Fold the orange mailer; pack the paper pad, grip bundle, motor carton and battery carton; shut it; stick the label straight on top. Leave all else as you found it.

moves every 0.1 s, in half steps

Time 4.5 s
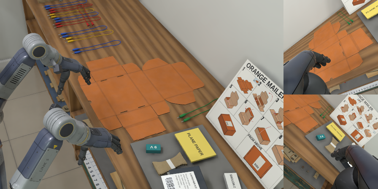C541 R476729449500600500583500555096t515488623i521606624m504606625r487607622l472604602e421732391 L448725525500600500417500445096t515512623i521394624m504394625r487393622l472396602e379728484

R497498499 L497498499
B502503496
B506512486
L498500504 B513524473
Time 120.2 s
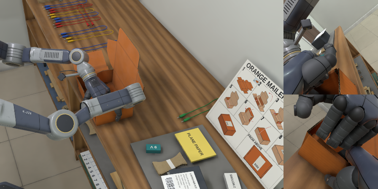C541 R486775536499600498452502588005t515541623i521562625m504561625r488560621l473559609e444717467 L471763533525593474451535580000t555409568i520458564m505460564r491461557l485470563e375737589

L493560500
L493560500
R499500498500500500500 L502498499500500500500
Rt501507497 Ll499497500
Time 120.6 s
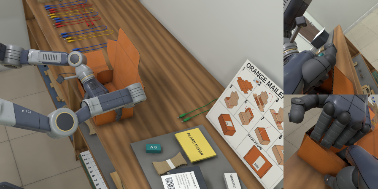C541 R487775536497600498452501588006t516541623i521561625m505561625r488560621l473559609e445716468 L471765533529593476451536580000t555409568i520458564m505460564r491461557l485469562e372739588

Ri500495499m500498499
hold
hold
Ri499494499 L492498495498502511500
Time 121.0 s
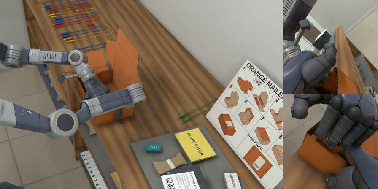C541 R487775536498600497452502588005t516541623i521562625m505561625r488560621l473559609e445717468 L471764533528593475452536580000t555409568i520458564m505460564r491461558l484468562e374738588

L489494490496502517500
L488494489496502517500
L487496491498502516500
L490504495
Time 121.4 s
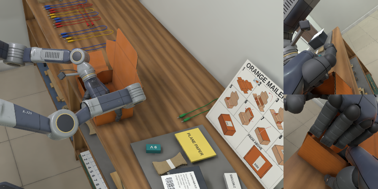C541 R487775536499600498452502588005t516540623i521561625m504561625r488560621l473559609e444717467 L469763530517595472449532580000t555409568i520458564m505460564r490461558l484468562e376736588

L494516499499500503500
L497522502
L498518501
L497520502
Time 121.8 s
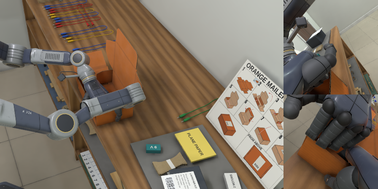C541 R487775536499600497452502588005t515540623i521561625m504561625r488560621l473559609e444717467 L468766530517595472449533579000t555409568i520458564m505460563r490461558l484468562e376737587

L497526502e500500500
L497534502
L495540503
L495542503502500506500
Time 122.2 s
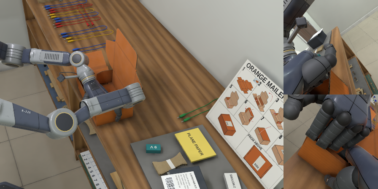C541 R486775536499600497452502588005t515540623i520561625m504561625r488560621l473559609e444717468 L468766531519594471449534579000t555409568i520458564m505459563r490461558l484468562e375737588

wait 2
Rt501506499i500496499m500499500
Rt500502500i500499500
Rt500499500i500501500m500501500r500501500l500501500
Rt500498500i500502500m500502500r500503500l500503500
Rt500497500i500504500m500504500r500504500l500504500
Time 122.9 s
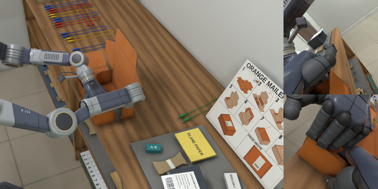C541 R486775536499600497452502588009t515538624i520562625m504562625r488561621l473561609e444717468 L468766531519594471449535579000t555409568i520458564m505459563r490461558l484468562e375737588

Rt500496500i500505500m500505500r500505500l500505500
Rt500485500i500514500m500512500r500511500l499513500
Rt500476501i500524500m500516501r500514500l498520500
Rt500478501i501527499r500512501l500515500
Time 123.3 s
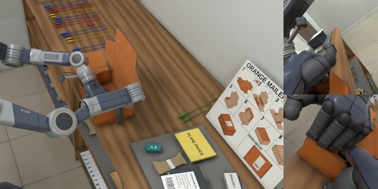C541 R486775536499600497452502588041t515521624i520579625m504575625r488574621l471577610e444716468 L468766531519594471449535579000t555409568i520458564m505459563r490461558l484468562e375737588

Rt500485500i501522498m500515500r500512500l502509500
Ri501508499m500514500l502505500
Ri500494501m499514500l500504500
R500500500i500490501
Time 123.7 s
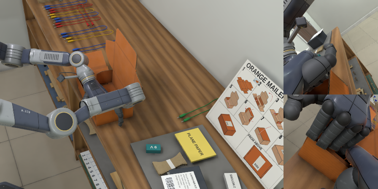C541 R486775536499600497452502588063t515511624i521589625m504588625r488583621l473585609e444716468 L468766531519594471449535579000t555409568i520458564m505459563r490461558l484468562e375737588

R500496500i500491501
R500492500 L497538502
R500488500m500498500 L497522502
R500482500m500492500 L498502501
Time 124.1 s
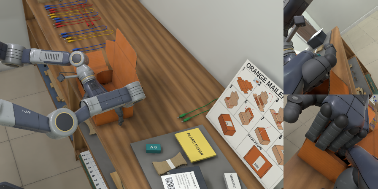C541 R486774536499600497452502588061t515511624i521583625m503591625r488583621l472585609e445716468 L468766531518594472449533579000t555409568i520458564m505459564r491461558l484468562e375737588

R499466498 L499482498
R497448499m500494500 L501464497
R494438499 L498452497
R491434497 L495452503
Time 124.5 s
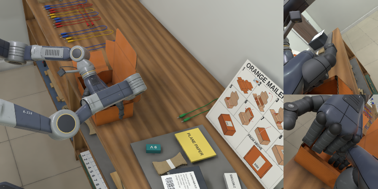C541 R487763536499600497452502588057t515511624i521583625m504583625r488583621l472585609e446715465 L468758530516595472448532579000t555409568i520458564m505460564r491461558l484468562e377734589

R488418496 L485458540498490501500e486488526
R483408496 L475462580498480501500
R474434507496510498500 L468464602498476501500
R466474524494520494500e500504486 L465464601498478501500
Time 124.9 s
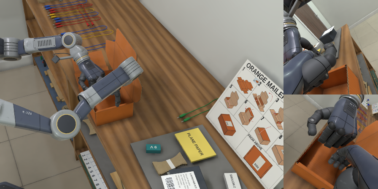C541 R483748537500600495457505590057t515511624i521583625m504583625r488583621l472585609e448711462 L463750547520595474438533572000t555409568i520458564m505460564r491461558l483468562e369734596

R465504534490528492500 L465466597498478501500
R466518539488532493500 L466466595498478501500
R465522542488534493500 L466464595500478500500e455494526
R467522541488532493500 L470466593501476502500e458490527
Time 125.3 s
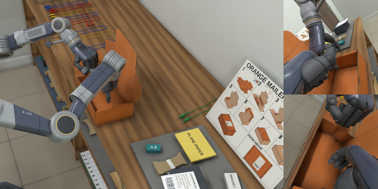C541 R476751545503599485480515597057t515511624i521583625m504583625r488583621l472585609e447714462 L457742568525594478427533560000t555409568i520458564m505460564r491461558l483468562e358735601

R477512524492520495500 L480484587501472502500e468494516
L495502581501468502500
R501500497 L504510576502464503500
L507512574502464503500
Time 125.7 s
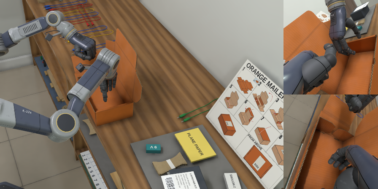C541 R474752547503598483486518597057t515511624i521583625m504583625r488583621l472585609e446715464 L456743587528595485414531540000t555409568i520458564m505460564r491461558l483468562e351735603

L507514577503464501500
L505514578504462502500
L505512578502462503500e492496505
L508510576503464501500e497492507
